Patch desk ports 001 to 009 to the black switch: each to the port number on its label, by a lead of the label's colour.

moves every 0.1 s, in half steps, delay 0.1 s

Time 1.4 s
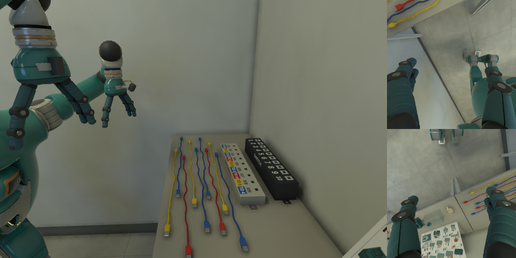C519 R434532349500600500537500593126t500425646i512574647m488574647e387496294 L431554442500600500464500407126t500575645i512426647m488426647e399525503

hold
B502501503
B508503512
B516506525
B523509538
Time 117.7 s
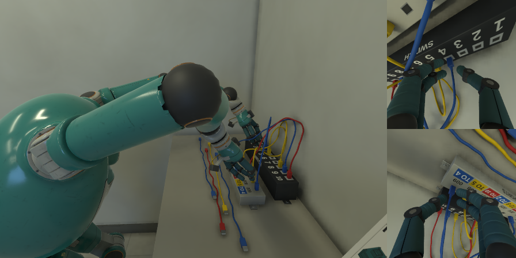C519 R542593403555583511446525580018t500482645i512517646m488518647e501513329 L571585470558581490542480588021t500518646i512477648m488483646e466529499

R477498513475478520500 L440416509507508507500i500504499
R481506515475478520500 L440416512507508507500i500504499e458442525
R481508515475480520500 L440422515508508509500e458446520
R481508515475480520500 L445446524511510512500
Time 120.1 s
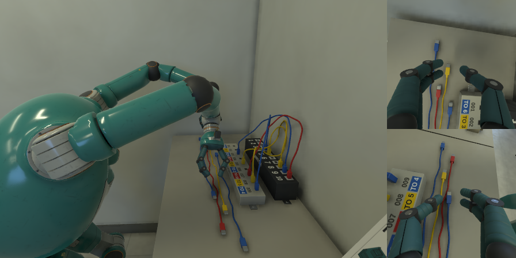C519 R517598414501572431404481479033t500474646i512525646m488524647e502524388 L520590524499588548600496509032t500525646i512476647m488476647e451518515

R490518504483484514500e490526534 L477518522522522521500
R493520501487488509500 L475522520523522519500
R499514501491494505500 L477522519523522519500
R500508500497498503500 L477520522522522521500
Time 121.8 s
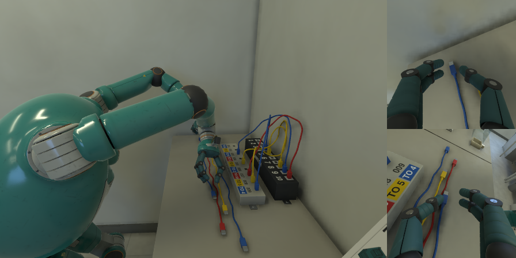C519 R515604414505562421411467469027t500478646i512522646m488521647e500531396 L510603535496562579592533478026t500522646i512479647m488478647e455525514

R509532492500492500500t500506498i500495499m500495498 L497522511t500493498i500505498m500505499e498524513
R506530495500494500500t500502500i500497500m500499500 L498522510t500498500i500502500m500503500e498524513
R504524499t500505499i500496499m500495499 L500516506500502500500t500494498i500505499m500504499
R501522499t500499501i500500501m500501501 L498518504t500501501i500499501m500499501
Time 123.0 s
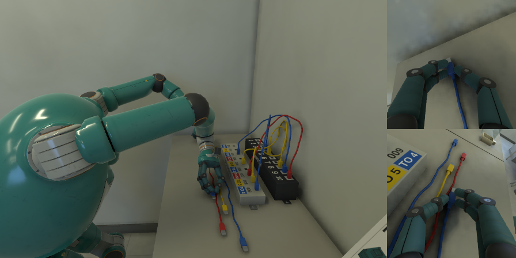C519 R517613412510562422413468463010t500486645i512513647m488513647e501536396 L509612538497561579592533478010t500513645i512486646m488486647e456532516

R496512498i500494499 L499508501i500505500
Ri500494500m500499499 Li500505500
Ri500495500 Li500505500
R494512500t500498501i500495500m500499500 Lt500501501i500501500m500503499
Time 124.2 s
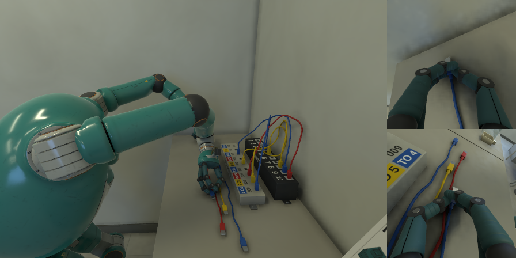C519 R517614412510562422413467463000t500492642i512495642m488514647e501537396 L509613538497561579592533478000t500507642i512504641m488486647e456533516

R497504500 L497500500
R497494500e499492501 L497488500
R494482500e496480504 L499472501
R497468500501500499500e499472496 L501458499497496497500t500480489i500509495m500528486
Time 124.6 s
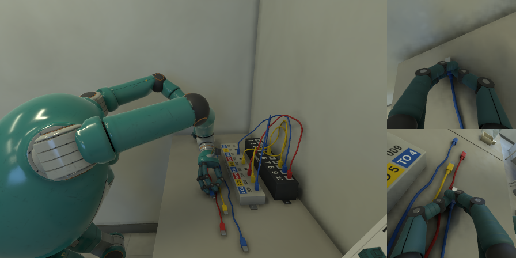C519 R516613412509562422413466463000t500492642i512495642m488514647e501536396 L509611537497562579591534478000t500507642i512504641m488486647e456532516

R499462501504502496500e500472489 L506452495493492493500t500486493i500505498m500524489
R504462504507508493500e499468487 L513452491488488487500t500492497i500500501m500519492
R507470504513514491500 L520460487482484484500m500518492
R511476506517518486500 L525466485478480482500i500501499
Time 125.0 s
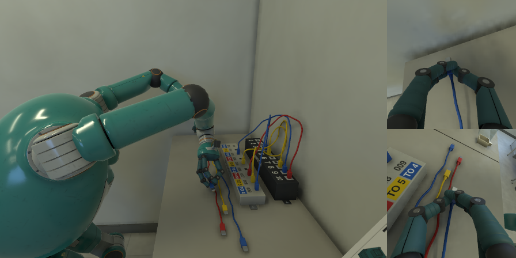C519 R517605413508566425410473466000t500493642i512495642m488514647e501528393 L511600535496569573596524483000t500509644i512502643m488486647e452526518

R514482506520520484500 L529466484475478479500
R515486508522520482500 L529466484477478478500
R514486509522520482500 L528468483477478478500
R514486509522520482500 L528468483477476478500
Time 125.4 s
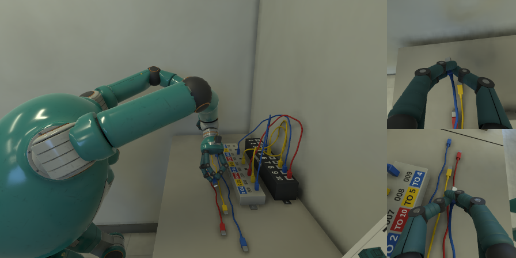C519 R519602415507575434404487476000t500493642i512495642m488514647e502524389 L516594532497579561600508494000t500509644i512502642m488486647e451524518

R515486508522520482500 L528468483477476478500
R515486508522520482500 L526468484475478479500
R515486508522520482500e498472472 L526468484475478479500
R514486509522520482500 L528468483477478478500
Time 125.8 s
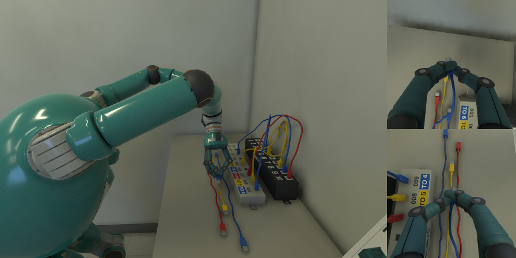C519 R523599417508584446401503490000t500493642i512495642m488514647e503520383 L522588528501589545599492512000t500509644i512502642m488486647e450523519

R512484508522520482500 L528466480478478479500
R514484506522520482500 L526462475478478479500
R515486508522520482500 L527460467477478478500
R512486510522520482500 L528454460477478478500
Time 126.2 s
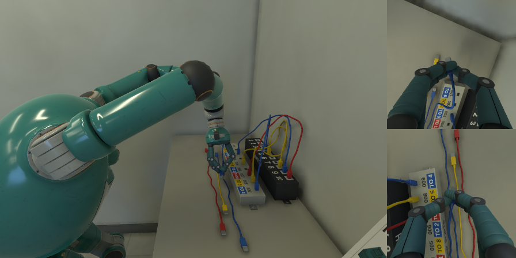C519 R526596419512590459402517507000t500493642i512495642m488514647e502514376 L528580523510595530593480530000t500509644i512502642m488486647e449522519

R512484513522520482500 L528450457475478479500
R515484516523520484500 L529450454475478479500
R515484519523520484500e492480486 L529450451477478478500e499480493
R515482522522520482500 L530450450477478478500e497480491
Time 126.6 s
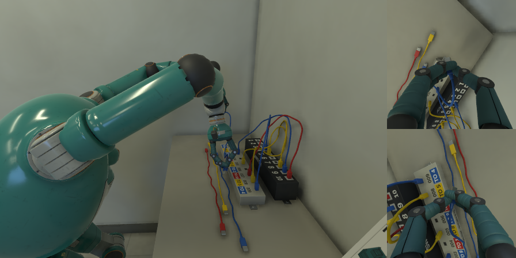C519 R529592423520595474408527527000t500493642i512495642m488514647e502509370 L536568511524596514581472552000t500509644i512502642m488486647e449518518

R513482523522520482500 L529450451475478479500
R515484522522520482500 L529452451474478478500
R515484522522520482500 L529452451477478478500
R512484522522520482500 L527454453477480478500
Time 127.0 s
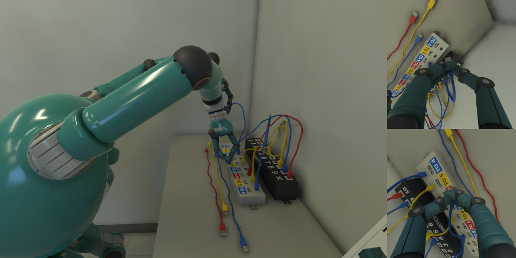C519 R532589427528595484416532543000t500493642i512495642m488515647e500507369 L542559502536593504568471567000t500509644i512502642m488486647e448516517

R512482522522520482500 L530458453475480479500
R515482522522520482500 L535480462478482482500t500490496i500503499m500519492
R515484522522520482500i500484489m500470484e500500492 L542508469484484485500
R515486522522520482500e503504492 L549540479486488488500
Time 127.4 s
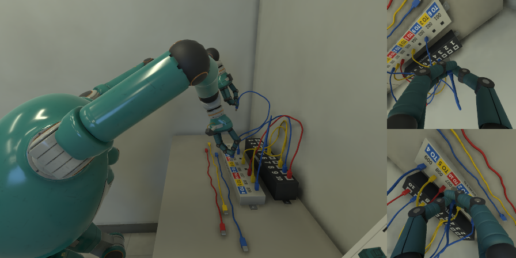C519 R536585433540592496430533563000t500493642i512495642m488514647e499504367 L551553492551586495552474582000t500509644i512502642m488486647e450516515

R516488520522520482500 L553562486490490490500
R518498519522520482500 L555572492492492491500
R522512515522520482500 L558578492492492491500t500488495
R528528509520520484500 L558578492492492491500
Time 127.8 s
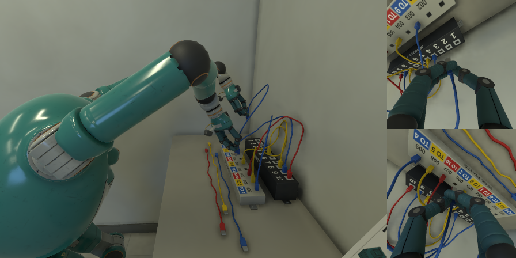C519 R540584437551586504445530578000t500493642i512495642m488514647e499504367 L563568490557582493544477587000t500510644i512502642m488486647e457525511

R532540505519518485500 L555576492492494491500t500485493i500505497m500521490
R532544503513512488500 L551568493493494493500t500482491i500507496m500524489
R528540504509508492500 L544556494496496496500t500486493i500505497m500522490
R521530502 L531540495t500487494i500503499m500521491
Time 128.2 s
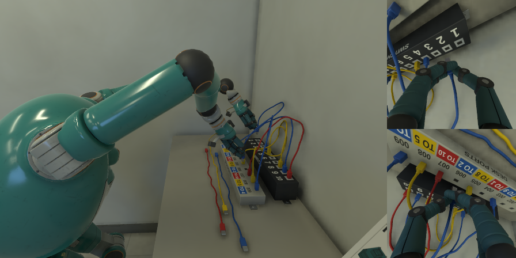C519 R546592438558581507455526585000t500493642i512495642m488514647e501508369 L573581488560579492540479589000t500509644i512503642m488486647e463533507

R515520502 L520526498t500489495i500502499m500519491
R508508500501500499500 L510512499m500519492
R503504500e498498504
hold
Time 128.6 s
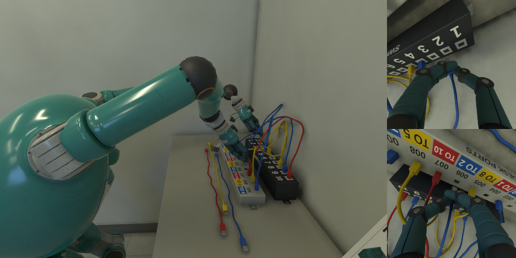C519 R549596439560580507456525586000t500493642i512495642m488514647e503512370 L577586488561579491540479589000t500509644i512503642m488486647e467539501

R499500501 L499500501500498500500
hold
hold
L500500500
R501506499504494499500 L500506500
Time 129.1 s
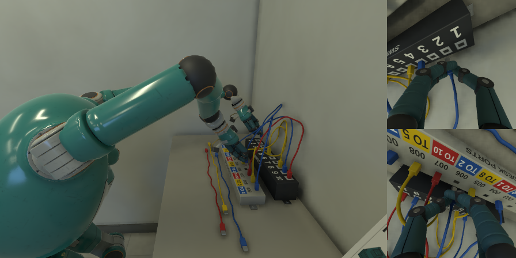C519 R549596439560580507456525586000t500493642i512495642m488514647e503511370 L577586488561579492539479590000t500509644i512502642m488486647e467539502

R502512496509488497500 L499514499503500500500
R502520496513484496500 L500520497504500502500
R502522496514484495500 L499522499504500502500
R500520497509488497500 L499520499
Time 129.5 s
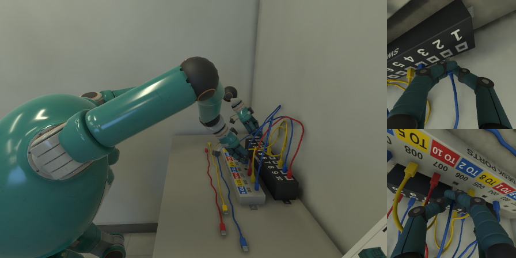C519 R549598438560578516450520584000t500493642i512495642m488514647e504513366 L577589488561579493539478589000t500509644i512502642m488486647e467539501

R499516499504494499500 L500516500
R500512500 L500514500
R500512500 L499512501
R500512500 L499512501t500487494i500504498m500521491
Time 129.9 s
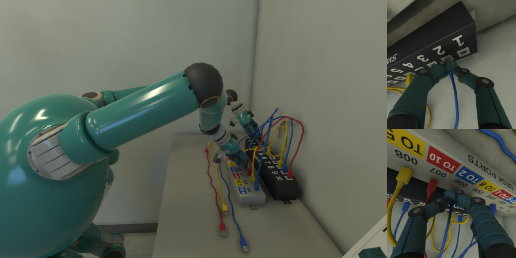C519 R549602438560576524446517582000t500493642i512495642m488514647e506515363 L577592488561579494539477589000t500509644i512502642m488486647e467541502

R500512500 L500514500t500484492i500506497m500523489
Lt500481490i500508495m500526487
L501512501501500501500t500478488i500510494m500528486
Lt500475485i500512492m500530484
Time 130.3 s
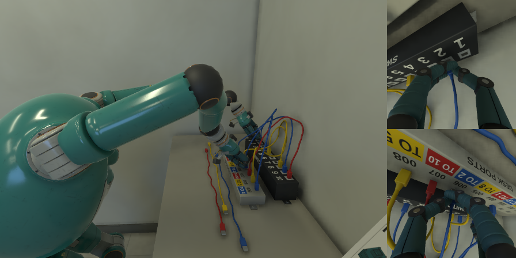C519 R549602438560576524446517582000t500493642i512495642m488514647e506516363 L576593488561579494539477589000t500509644i512503642m488486647e467541502

Lt500473482i500514491m500533481
Lt500473483m500533482
R503512500 L501512501
R503518500 L501518501m500533481
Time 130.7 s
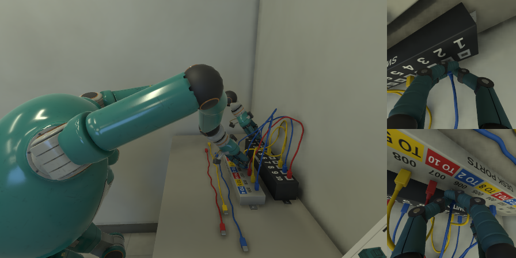C519 R549602438560576524446517582000t500493642i512495642m488514647e506516363 L576593488561579494539477589000t500508644i512505641m488486647e467541502

R503524500 L503526500
R503530500 L503532500
R504534499 L503536503
R506536497 L503540503
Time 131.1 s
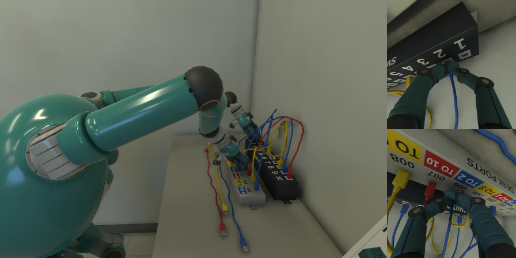C519 R549604438561575524446517582000t500493641i512495642m488514647e507517363 L577594488562578494538476589000t500508643i512505641m488486647e467542502

R504536496 Lt500472481m500530485
R503528497
R504524499 L503526500
R501518499e498498510 L503520500
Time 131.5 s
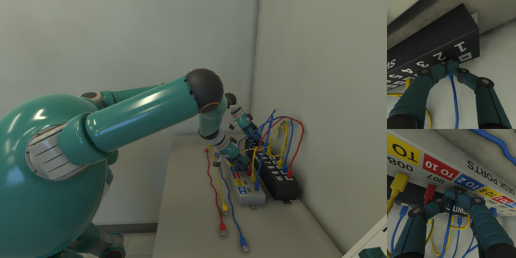C519 R549605438561575525446517582000t500493641i512495642m488514647e507518363 L577595488562578494538476589000t500507643i512505641m488486647e467543502

R501510499 L501514499
R500504500 L500508500
R500500500 L500502500
R500496500 L500498500
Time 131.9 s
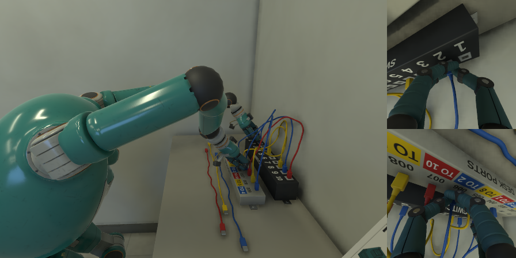C519 R549604438561576524446517582000t500493642i512495642m488514647e506517364 L577595488561579494539477589000t500507643i512505641m488486647e467542502

hold
Lt500474484i500511493m500530485
Lt500479488i500507496m500526488
Lt500485493i500503499m500521492
Lt500490496i500501500m500514495
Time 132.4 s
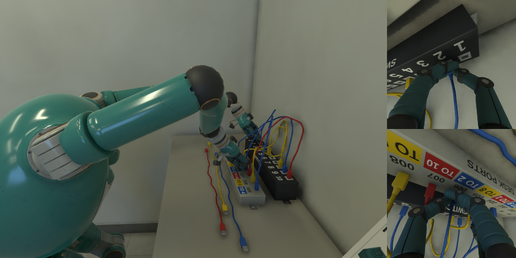C519 R549604438560576523446517582000t500493642i512495642m488514647e506516364 L577595488560580494539477589000t500508644i512505641m488486647e467542502

Lt500496498i500501499m500505498
Lt500500499i500500499m500499500
Lt500501499i500499499m500498500
Lt500502500i500498500m500497500
Lt500503499i500496500m500497499
Lt500505501i500486503m500497499
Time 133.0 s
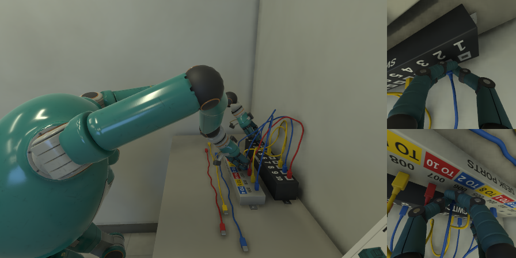C519 R549604438560576523446517582000t500493642i512495642m488514647e506516364 L577594488560580495539477589000t500510644i512503641m488482648e467542502

L500500497499500499500t500506501i500483504m500498499
L500498497497500497500t500505502i500485505m500501500
L499496499496498498500t500504501i500491503m500502500
L497496500496498498500i500495502
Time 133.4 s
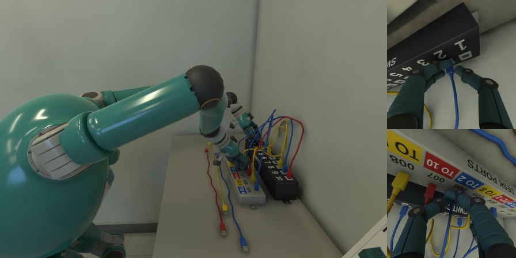C519 R549604438560576523446517582000t500493642i512495642m488514647e506516364 L577594487561579494539477589015t500516645i512488645m488480647e467542502

Lm500502500
hold
L500500500i500499500
Lt500496500i500505500m500506499
Lm500506500
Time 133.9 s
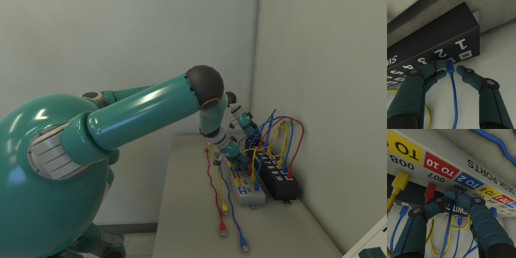C519 R549604438560576523446517582000t500493642i512495642m488514647e506516364 L577594487562578493538478590018t500518645i512484647m488483647e467542503

Lt500496500
Lt500496500i500505500m500499500
Lt500496500i500505500m500499499
Lt500496500i500505500
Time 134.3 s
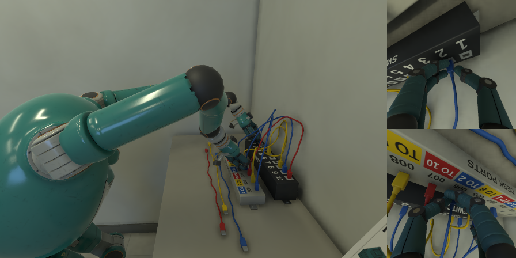C519 R549604438560576523446517582000t500493642i512495642m488514647e506516364 L577594487562578493538478590009t500514645i512489647m488486647e467542503

Lt500501500i500505500
Lt500494498i500504498m500507498
Lt500482490i500513493m500517493
Lt500472483i500520488m500525489
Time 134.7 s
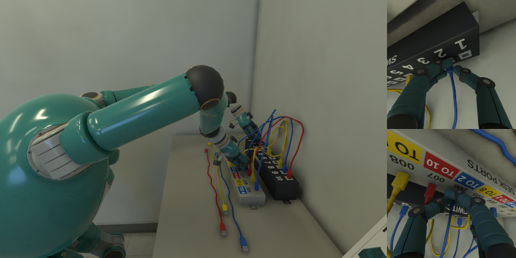C519 R549604438560576523446517582000t500493642i512495642m488514647e506516364 L577594487562578493538478590006t500512645i512494647m488485647e467542503

Lt500476486i500515492m500522490
L500500497t500478487
Lt500476486i500510494m500525489
Lt500473483i500513492m500527487
Lt500472482m500528486
Li500514492m500529486
L499500499
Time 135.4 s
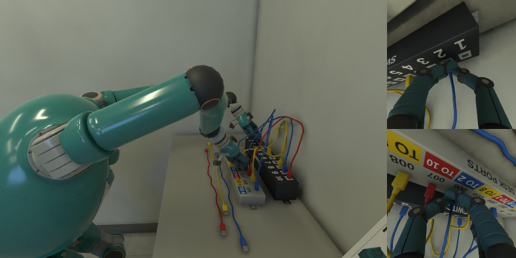C519 R549604438560576523446517582000t500493642i512495642m488514647e506516364 L577594488562578493538478590000t500508644i512504641m488486646e467542503

Li500513492m500529485
L499504499
L501510499
L501516499
L501524499
R500498500 L500530500
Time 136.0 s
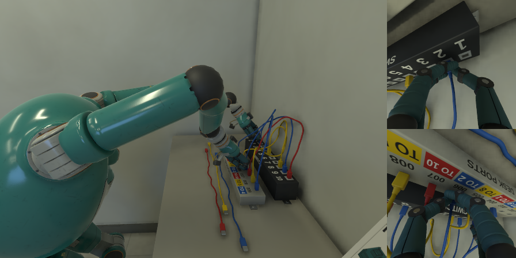C519 R549604438560576523446517582000t500493642i512495642m488514647e506516364 L577594488563578493537478590000t500508643i512504641m488486646e467542503

L500534500
L501536501t500471481m500528486
L501536499
L501532499
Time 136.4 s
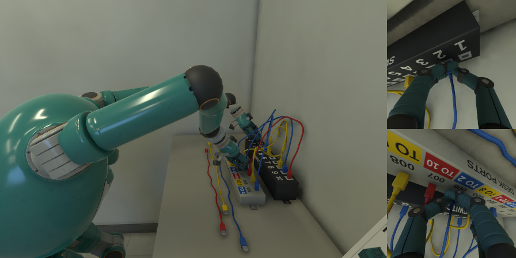C519 R549604438560576523446517582000t500493642i512495642m488514647e506516364 L577594488564577492537478590000t500507643i512504641m488486646e467543503

L499526499
L499520499
L499512499
L497506497
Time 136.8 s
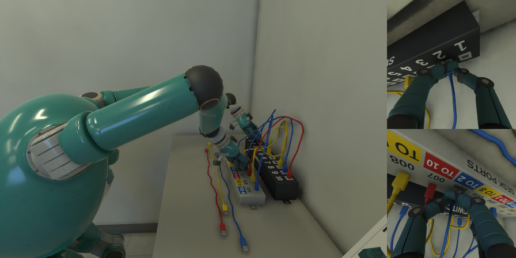C519 R549604438560576523446517582000t500493642i512495642m488514647e506516364 L577595488563577492537478590000t500507643i512504641m488486646e467543503

L497502497
L497500497e500492497
Le500492497
hold
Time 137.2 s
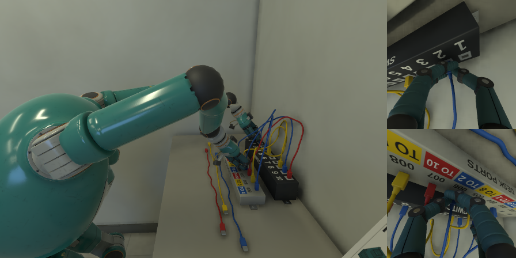C519 R549604438560577523446517582000t500493642i512495642m488514647e506516364 L577594488562578493537478590000t500507643i512504641m488485646e467542503

hold
Rt500519489i500488493m500477490 Lt500478487i500510494m500522490
Rt500507497i500496498m500492497 Lt500492496i500503498m500508497
Rt500499500i500501500m500501500 Lt500501500i500499500m500499500
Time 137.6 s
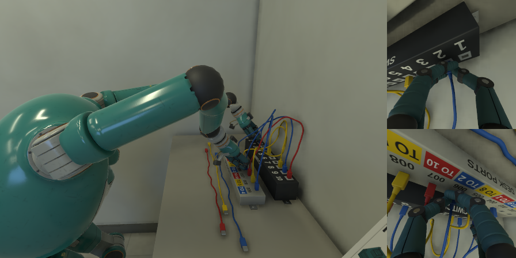C519 R549604438560576523446517582000t500493642i512495643m488515648e506516364 L577594488562578493537478590000t500508643i512504641m488485646e467541503

Rt500498500i500502500m500502500 Lt500502500i500498500m500498500
Rt500497499i500502499m500503499 Lt500502500i500497500m500497500
Rt500497499i500503499m500503499 Lt500503500i500496500m500496500
Rt500495501i500515502 Lt500506501i500486503m500496500
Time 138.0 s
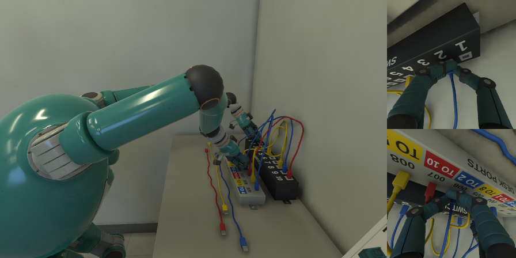C519 R549604438560576523446517582001t500489642i512498643m488518647e506516364 L577594488562578493538478590002t500511644i512502642m488483647e467541503

Rt500494503i500517503m500500499 Lt500508501i500485504m500498500
Rt500493504i500515504 Lt500505501i500486504m500502500
Rt500493504m500498500
Rt500494503i500504501 Li500495502
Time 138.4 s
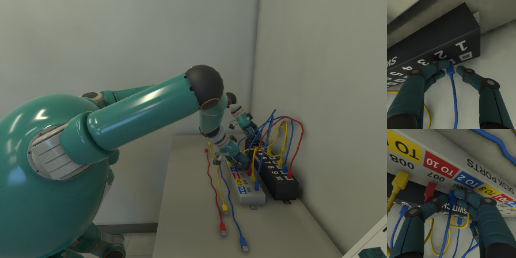C519 R549604438560576523446517582015t500484645i512513645m488518646e506516364 L577594487562578493538478590017t500518645i512487646m488481647e467541503

Rt500495502i500505501
Rt500496501i500506502 Li500496501
R501502499i500506502
Ri500506502 Li500496501
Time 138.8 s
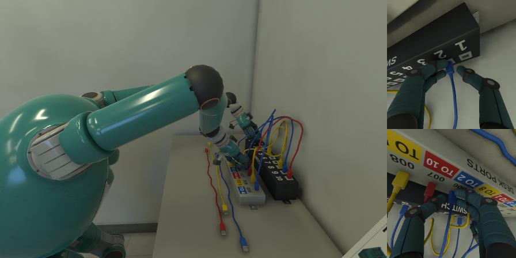C519 R549604438560576523446517582018t500481647i512514645m488517647e506516364 L577594488562578493538478590018t500518645i512485646m488483647e467541503

R494494497499500501500t500498500i500507502 L497498500i500496501
R486484494497498503500i500508503 L489488500
R472462488491494505500i500505502 L477472502
R460446483487488509500t500501499i500499500e483460472 L466454504501502501500i500500499
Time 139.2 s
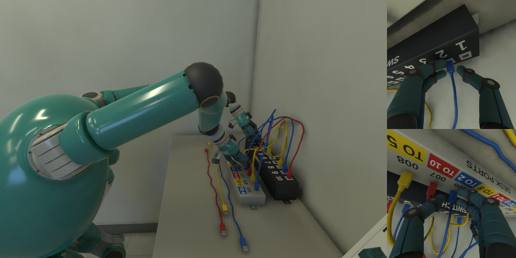C519 R547602437559578522445518581023t500479647i512520648m488517647e506515363 L575592487562578493538478590019t500518645i512481647m488483647e466540504

R456446473481484515500t500503499i500497499e486470458 L452440507504504504500i500501500
R463460460477482516500 L443428506505506506500i500502500
R475478450474480519500i500498499 L439422508507506507500
R484494441474480519500 L436416508507506507500
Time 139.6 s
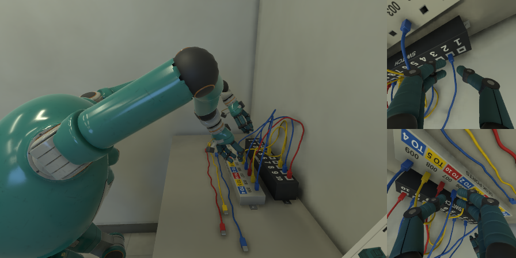C519 R538591428546587516432524569020t500481646i512518647m488517647e502507353 L563577489559581494541476588019t500518645i512482647m488483647e456527514

R488504437474480519500 L436420508507508507500
R490506436474480519500 L439426508508510509500
R492506436472480517500 L446448507511512512500e470460509
R492506436472478517500 L454474507516514515500e482470501
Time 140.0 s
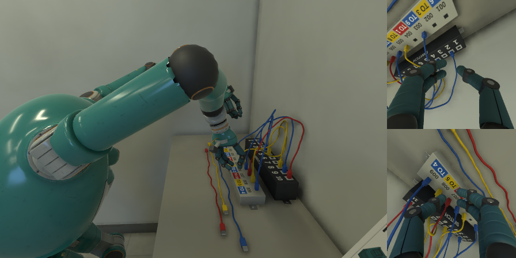C519 R536592416534594505421526555019t500481646i512518647m488517647e501507347 L550562491555584495548474584019t500518645i512483647m488483647e449519518

R491506437474478519500 L463508507519516518500
R490508436474480519500e505518473 L470530506522520521500
R489508439472480517500e506520478 L473540506523522522500
R492506442472480517500e505514487 L474542508522520521500
